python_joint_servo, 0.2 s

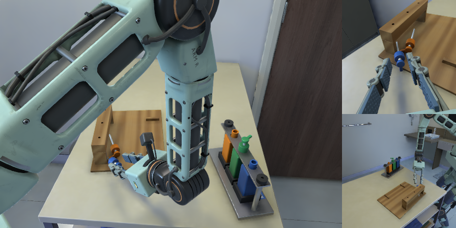R joints 4 54 -2 125 88 63 -7, 395 212 55, 5 88 -48, 99 2 13, 35. Torso joints 381. Base. Camera 84 -286 623, 58 58 -57, 72 -70 2
arm.servo_j([0.065, 0.946, -0.031, 2.176, 1.532, 1.095, -0.129])
arm.gripper.move(0.035)
torso.move(0.381)
base.move(0.000, 0.000, 0.000)

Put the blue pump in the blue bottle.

arm.servo_j([0.051, 0.962, -0.018, 2.164, 1.547, 1.085, -0.133])
